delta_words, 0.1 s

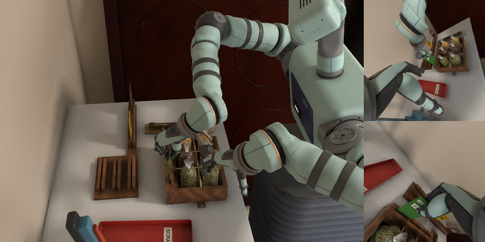R -38 757 740, -2 99 16, -100 -3 3, 0, tips 13 30 104, 18 40 105, 4 43 104. L 97 673 581, -1 100 0, 77 1 -64, 81, tips 13 10 103, 18 -89 104, 3 -89 106. Base. Camera 923, 0 65 76, 100 0 0

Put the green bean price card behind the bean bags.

R left 1 down 6 near 1 cw 2 tipright 1t502513496i499495498m499497499 L near 1t500500500i500500500m500500500 B500500500
